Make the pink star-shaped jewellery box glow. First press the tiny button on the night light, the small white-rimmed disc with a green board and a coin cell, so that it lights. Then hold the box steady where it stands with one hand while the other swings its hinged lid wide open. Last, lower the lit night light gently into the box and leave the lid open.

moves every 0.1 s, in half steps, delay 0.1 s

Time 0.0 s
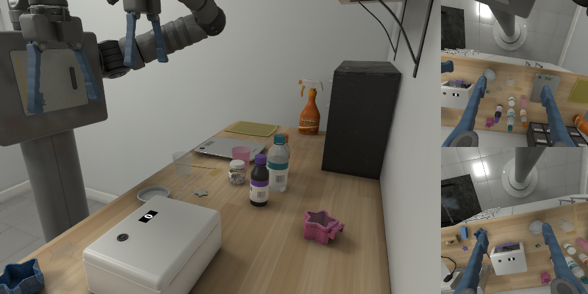C521 R424536398500600500545500589124e381490328 L453520455500600500544500590124e496489518

hold
R513502499501518497500 L526504480496484502500
R533506496503546492500 L567512449492460501500
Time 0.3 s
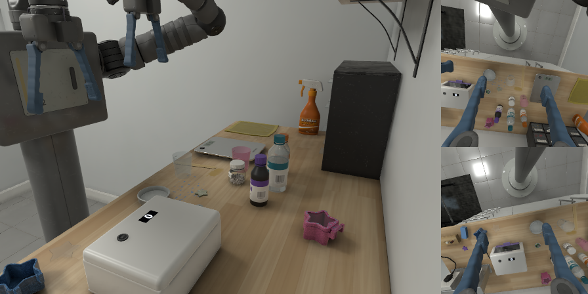C521 R424536398500600500545500589124e381490328 L454520455500600500544500590124e496489518

R550510496505568487500 L604518422486438504500
R559512494506580484500 L619522409485430505500
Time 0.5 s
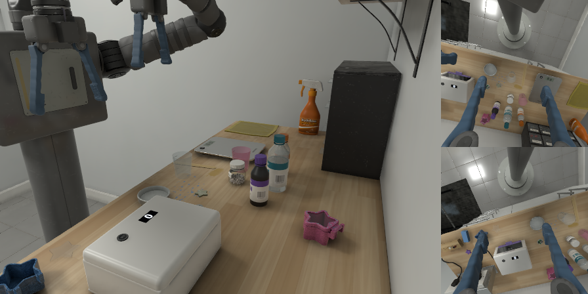C521 R427537397503600501559497581124e381491328 L460521450499600497531503595124e497491519

R559512496506582484500 L621522408485428505500e514540477
R561514495506582484500 L621526408484428503500e514542468
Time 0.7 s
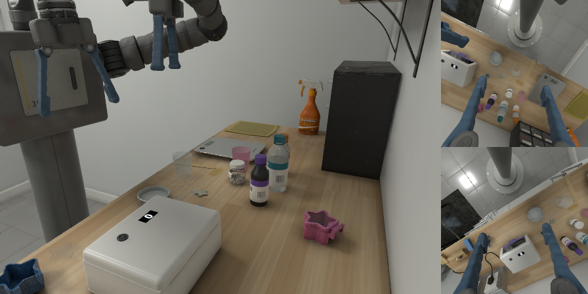C521 R432538397508600501577493563124e383493328 L471523442498600492509508599124e498493518

R562514493509582485500 L621528408485426505500e514546463
R559516494511582484500 L616530410482422510500
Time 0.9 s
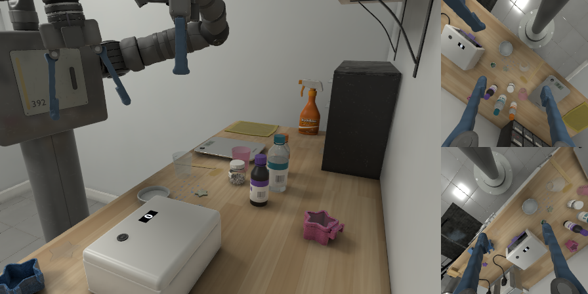C521 R438539396513599501590488542124e385495328 L482526434499599488487512598124e499497515

R554518494515580485500e520542500 L614532411482420514500
R550518496520580485500e516550497 L614534411481418517500
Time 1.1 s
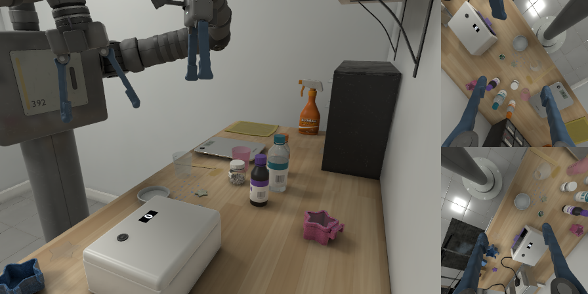C521 R443541396517598500597483517124e387498329 L492528426498599483463515592124e500501512

R549518496521580484500e514556496 L616538410480416520500
R549520496523580483500 L614542411480416520500
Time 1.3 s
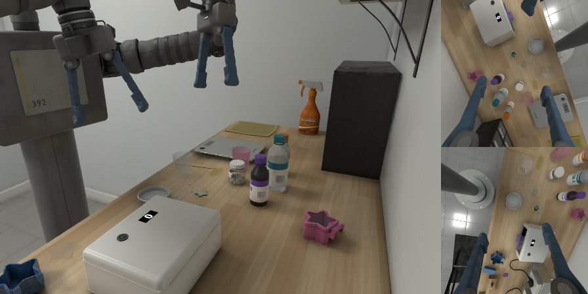C521 R448542395522598502597478491124e388502328 L502531418498597477440517579124e501506507

R549522496523578483500 L613550414480416520500
R549524496524578485500 L607558416482416519486
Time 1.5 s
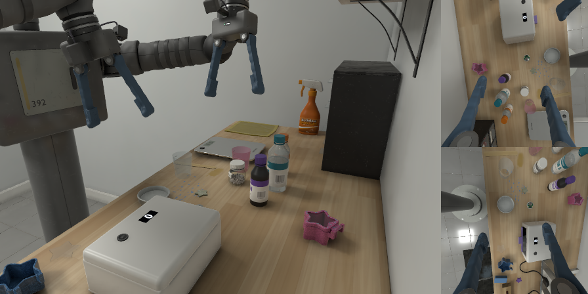C521 R452544395527596502591475466124e390507328 L513535410498596472421516560124e502511502

R546526495524578485500 L598564425483428516500e495566443
R546530495524578485495 L585566435488450512473
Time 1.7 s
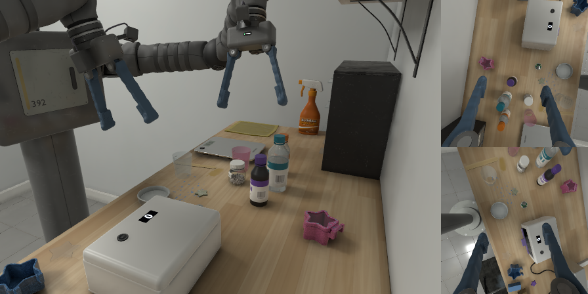C521 R457546395532595502578475443124e391512328 L522540403500594467408513537124e502516497

R545536493523578483500 L575570441491468508500
R546544495523576483460 L566572447492476506460
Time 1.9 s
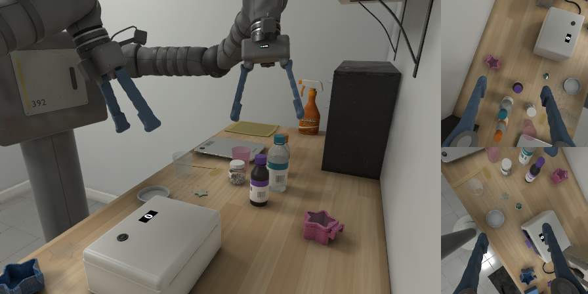C521 R461549394537593501561477424124e392516329 L530546397501593464403510523124e501521492

R548560494522568486460e512550508 L564576451493478505500
R552580495521556489460e505550507 L559580455493478505460
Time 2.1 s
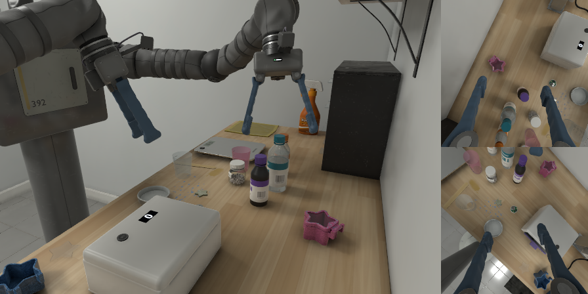C521 R465553394541591498540480411090e394521330 L535553393501592462402508516124e500524487

R554600494521548489460e497548503 L557582456494478507500
R554616494521542489460e494548501 L555586456494480507460
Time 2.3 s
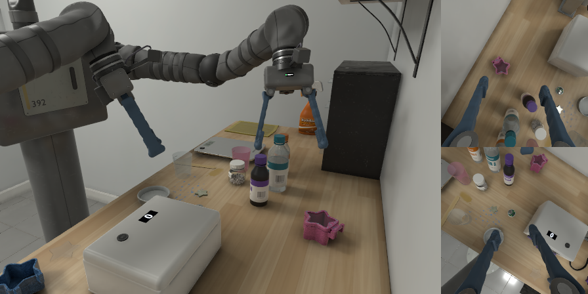C521 R470561393544590497524485404054e394525330 L541560389501592461401506509106e499527483

R550624496521542489460e493552503 L555584456494480507465
R550630494521540489472e496554506 L554584455492480508500
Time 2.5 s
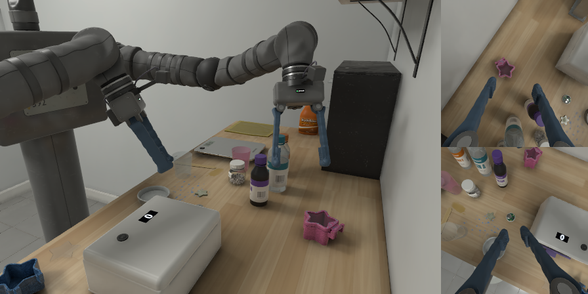C521 R475571393546589497510491401020e394530331 L546568385501591459400503503084e497529478

R538604497516532491500e499544507 L541566465493484505500
R521560498e497524503 L524538479496490502500
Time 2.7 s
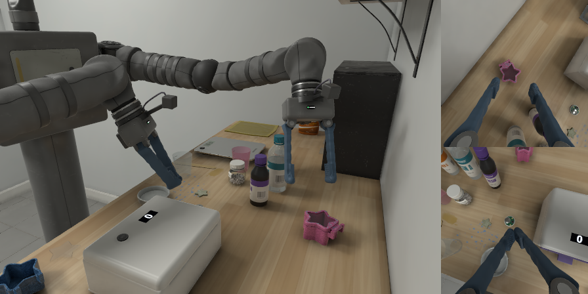C521 R479583392548588496497497400000e394534331 L551575382501591458400500497058e494530471

R507520501503506497500e498508501
R500502500
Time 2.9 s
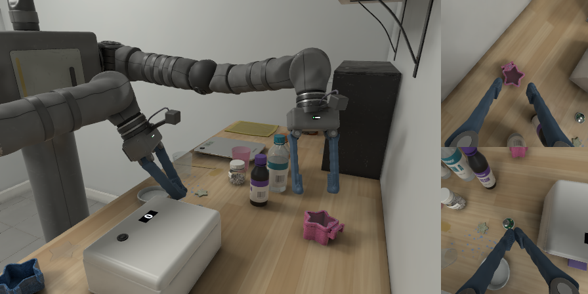C521 R481588392549587496493499400000e394537332 L552578380501590457400499495057e492530466

hold
hold
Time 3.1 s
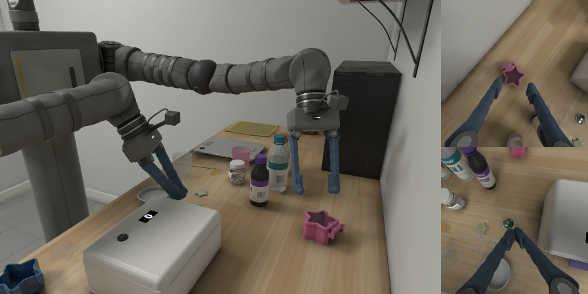C521 R481588392550587496492500400000e394537332 L552578380502590457400499494057e492530466

hold
R521510498
R542520497
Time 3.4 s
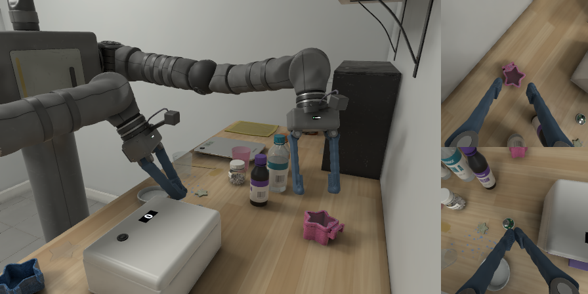C521 R481588392550587496492500400000e394537332 L552578380502590457400500494057e492530466

R555528496
R552528495
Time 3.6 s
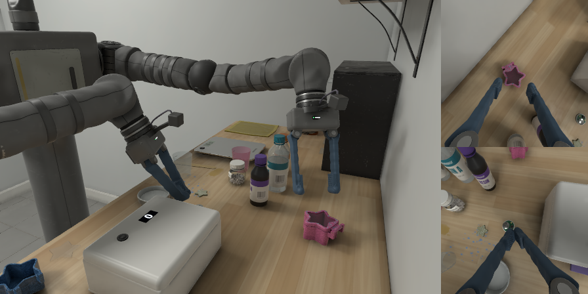C521 R484589392550587496493500400000e395538333 L552578380502590457400500494057e492530466

R535526496
R519524498e507504506
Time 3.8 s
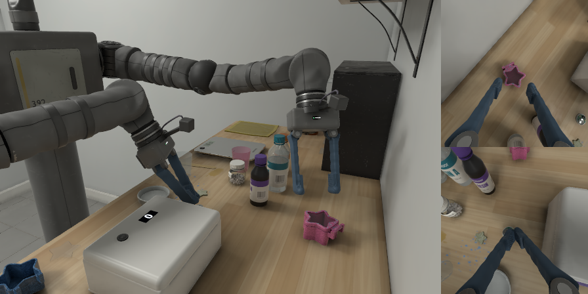C521 R489592391549587496493500400000e398540335 L552578380502590457400500494057e492530466

R504520500e502496499
R500516500e498490496
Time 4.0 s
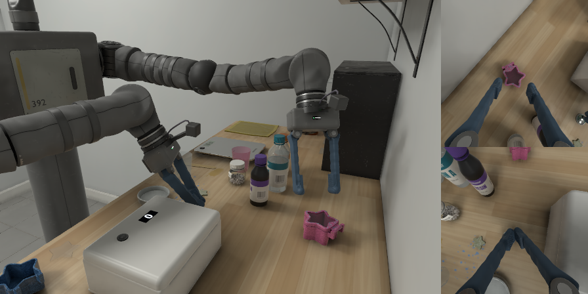C521 R491594391549587496492500400000e398541336 L552578380502590457400500494057e492530466

R500510500e498494496
R500504500
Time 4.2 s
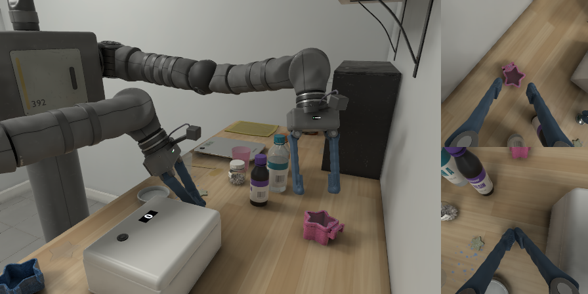C521 R491596391550587496492500400000e399540336 L552578380502590457400500494057e492530466

R498488501
R494470501
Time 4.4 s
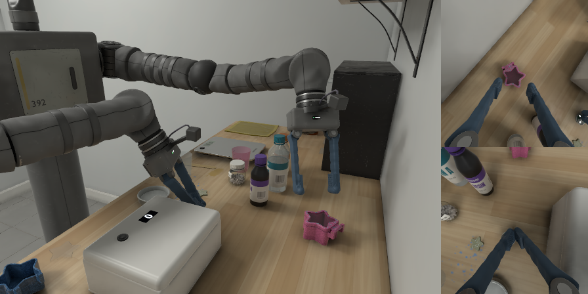C521 R491596391550587496493500400000e399539336 L552578380502590457400500494057e492530466

R483452501
R477446501
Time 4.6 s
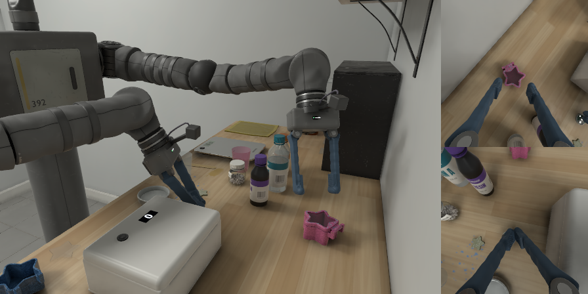C521 R491594391550587496492500400000e399538335 L552578380502590457400500494057e492530466

R478460501
hold
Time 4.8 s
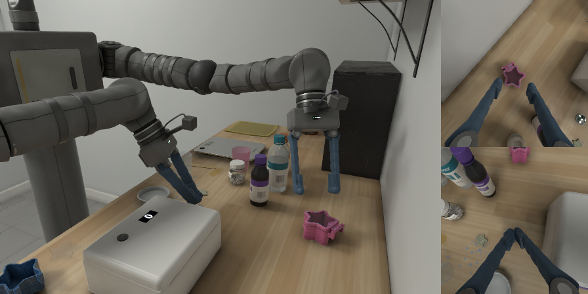C521 R489589391550586496493500400000e398535334 L552578380502590457400500494057e492530466

hold
hold
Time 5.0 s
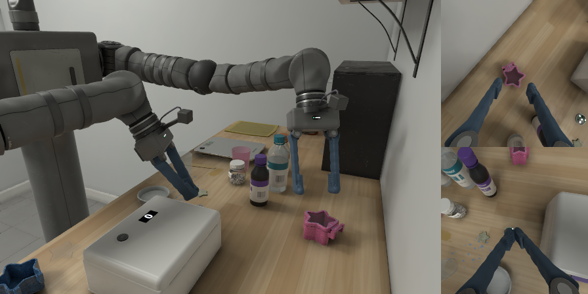C521 R487587391550587496493500400000e397534333 L552578380502590457400500494057e492530466

R541500489500504491500
R580500478498508481500
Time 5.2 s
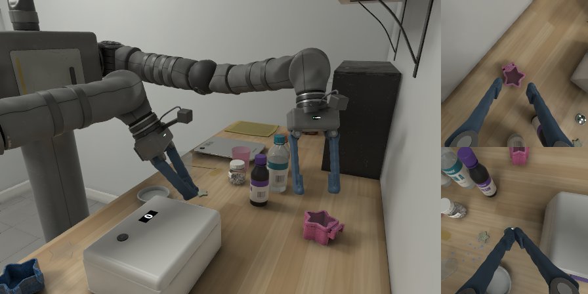C521 R487586391550587496492500400000e397534333 L552578380502590457400500494057e492530466

R609502470496510476500e530504524
R614500470495512474510e534496529
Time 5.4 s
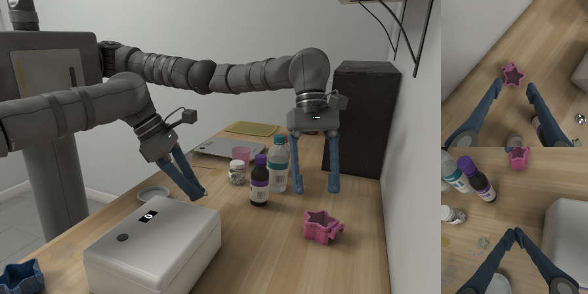C521 R493587390554584495490500400000e399535335 L552578380502590457400500494057e492530466

R614502470495512474508e537488530
R609504470495510474523e536500532
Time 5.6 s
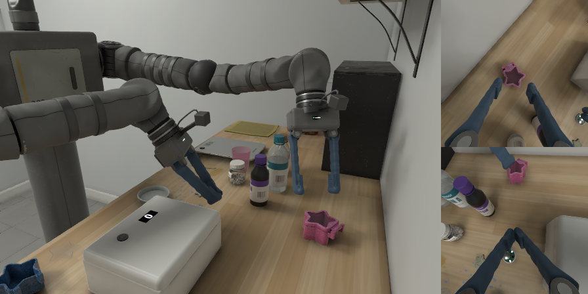C521 R503587387559580491487499401000e402535337 L552578380502590457400500494057e492530466

R603506471495510474500e534498533
R595508474496510476531e532506534
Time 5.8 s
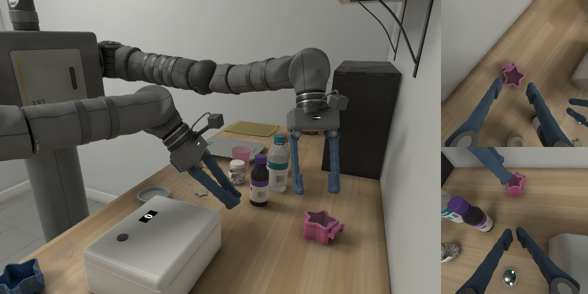C521 R513587384565575488483499401010e405534340 L552578380502590457400500494057e492530466

R592510475496508476500e534510538
R590512476497508477535e535510541
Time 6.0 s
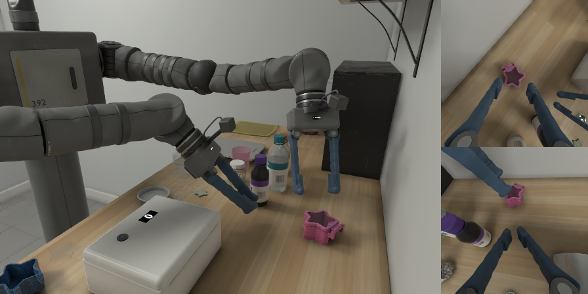C521 R522588382570570485480499402023e409534343 L552578380502590457400500494057e492530466

R590512476497508477500e537512545
R585512476497508477500e539502549
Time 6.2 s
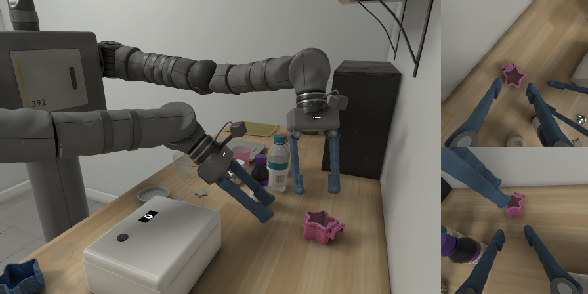C521 R530589379574565483478499402057e412535347 L552578380502590457400500494057e492530466

R558508483497506484500e529498536
R529502492e514496518
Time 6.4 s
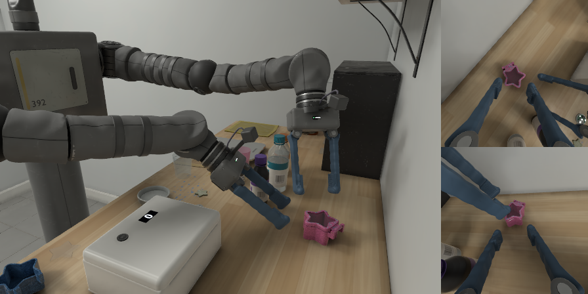C521 R538590377577560480475500403058e415536351 L552578380502590457400500494057e492530466

hold
hold
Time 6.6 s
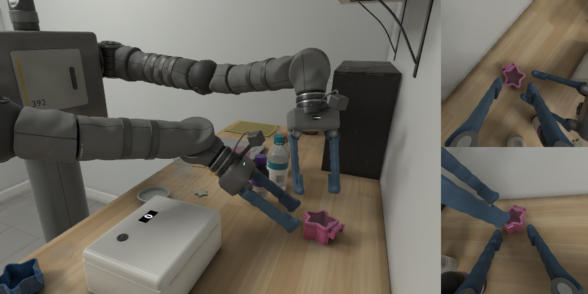C521 R542590376579557479474500403058e417535353 L552578380502590457400500494057e492530466

hold
R510510498 L502514495
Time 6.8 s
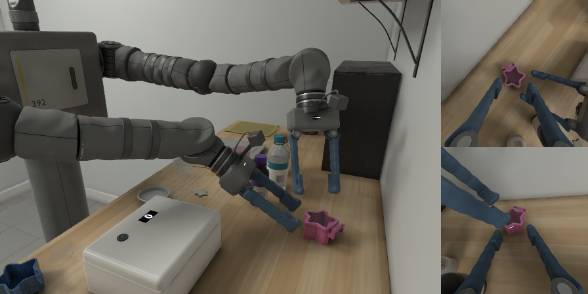C521 R542590376579557479474500403058e417535353 L552578380502590457400500494057e492530466

R519518494 L504528489
R524524494 L505534487
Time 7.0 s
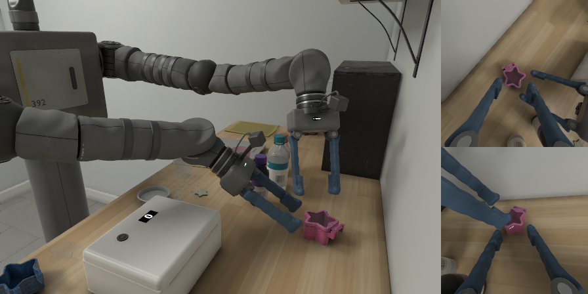C521 R543591376579557479474500403058e417535354 L553579379502590457400500494057e492530466

R521520493 L505528491
R520516496 L501522493
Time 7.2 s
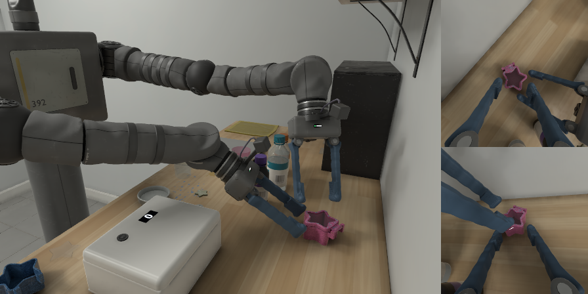C521 R545593375579557479474500403058e418537356 L553583378502590457400500494057e491530463

R519516494500500500474 L502522495
R514512496 L499524494
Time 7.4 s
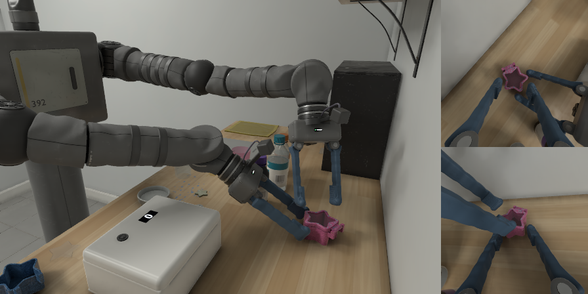C521 R547594375579557479474500403058e419538358 L553585378502590457400500494057e490530462

L499524494
L502522495
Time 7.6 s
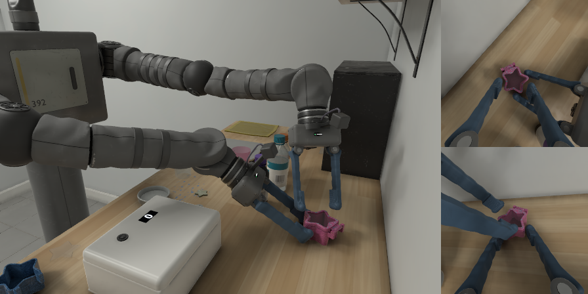C521 R548596375579557479474501403047e420539359 L553587377502590457400500494057e489530460

L502520495
L500514496
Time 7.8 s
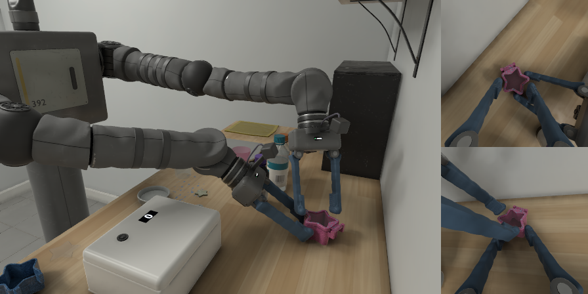C521 R548596375579557479474501403047e420539360 L553589377502590457400500494057e488530459

hold
hold
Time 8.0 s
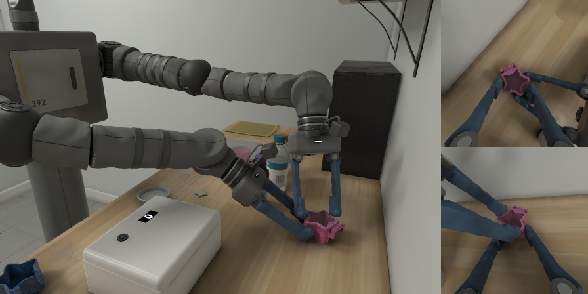C521 R548596375579557479474500403047e420539360 L553590376502590457400500494057e487529457

L500500500502502499475
hold
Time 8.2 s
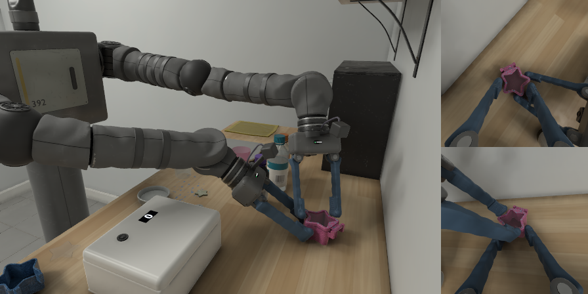C521 R548596375579557479474500403047e420539360 L553590376502590457400500494057e487529457

hold
hold
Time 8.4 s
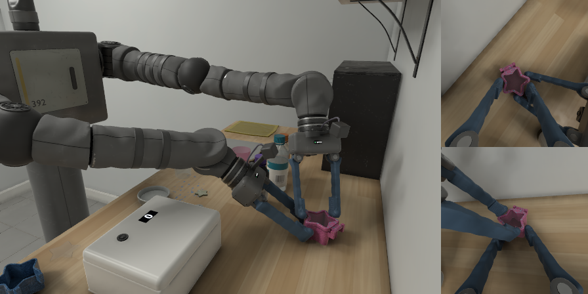C521 R548596374579557479474500404047e420539360 L553590376502590457400500495048e486528455

hold
hold
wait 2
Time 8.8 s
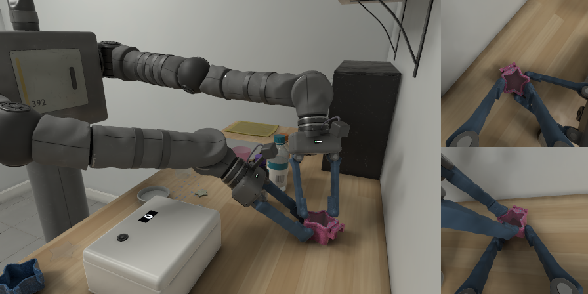C521 R548596374579557479474501404047e420539360 L553590376502590457400500495046e486528455

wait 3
Le509504516
Le511502515
Le512500517
Le512496517
Le512494519
Le512490519
R500500500 L500498500498500501500e512488519
R499502498 L503496501496500502500e512488519
